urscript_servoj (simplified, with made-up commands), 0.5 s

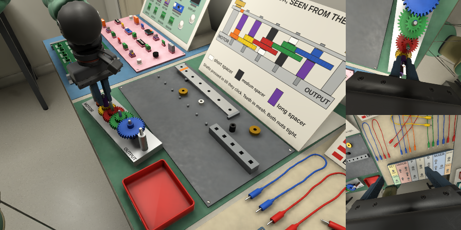R joints 135 67 -109 103 -68 108 -144, 659 -479 282, 0 0 -100, 0 -100 0, 110. L joints 113 45 -99 136 106 -84 8, 501 103 62, 0 0 -100, -99 -16 0, 14. Torso joints 482. Camera 421 -437 485, 34 63 -70, 86 -51 -4
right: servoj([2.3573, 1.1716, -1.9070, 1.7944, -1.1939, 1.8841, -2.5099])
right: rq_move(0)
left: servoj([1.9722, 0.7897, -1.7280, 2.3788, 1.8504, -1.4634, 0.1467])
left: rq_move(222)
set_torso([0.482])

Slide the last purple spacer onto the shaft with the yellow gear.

left: servoj([1.9709, 0.7880, -1.7299, 2.3791, 1.8488, -1.4624, 0.1572])
left: rq_move(192)
